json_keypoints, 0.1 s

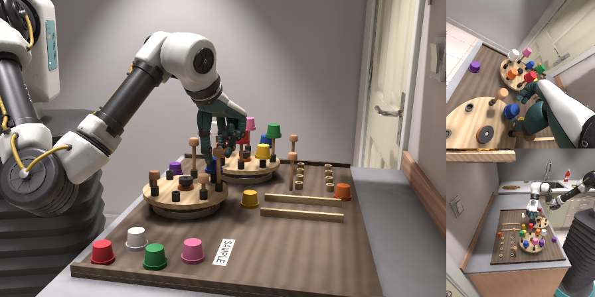R 425 -241 108, 0 0 -100, 64 77 1, 40, tips 15 19 124, 24 74 125, 6 74 126, -9 41 65, -22 41 58. Base. Camera 319 -1086 350, 13 96 -26, 99 -14 0
{"arm": {"points": [424.7, -241.0, 227.9, 406.0, -263.5, 107.7, 444.4, -217.6, 108.1], "thumb": [14.6, 19.2, 124.5], "index": [24.1, 74.0, 125.4], "middle": [6.1, 74.2, 125.5], "ring": [-9.5, 40.6, 64.8], "little": [-21.5, 40.6, 57.9]}, "base": [0.0, 0.0, 0.000]}

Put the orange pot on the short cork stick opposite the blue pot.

{"arm": {"points": [441.0, -242.9, 256.5, 421.2, -264.5, 136.3, 461.8, -220.1, 136.7], "thumb": [14.7, 18.6, 124.5], "index": [24.1, 74.1, 125.4], "middle": [6.0, 74.3, 125.5], "ring": [-9.5, 40.3, 66.3], "little": [-21.5, 39.6, 58.9]}, "base": [0.0, 0.2, 0.000]}
